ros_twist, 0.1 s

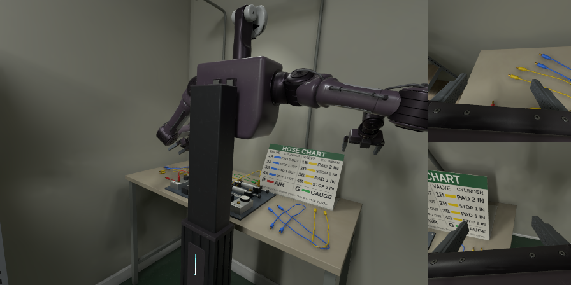R 479 -378 1170, 68 18 -70, 26 -97 0, 110. L 286 638 1029, -37 74 -56, 91 17 -37, 110. Base. Camera -677 -467 1339, 77 62 -16, 63 -78 4

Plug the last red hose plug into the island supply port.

right_twist: {linear: {x: 0.000, y: 0.000, z: 0.000}, angular: {x: 0.00, y: 0.00, z: 0.00}}
right_gripper: {position: 0.110}
left_twist: {linear: {x: -0.044, y: -0.009, z: 0.006}, angular: {x: -0.34, y: -0.94, z: 1.08}}
left_gripper: {position: 0.110}
cmd_vel: {linear: {x: 0.000, y: 0.000}, angular: {z: 0.00}}
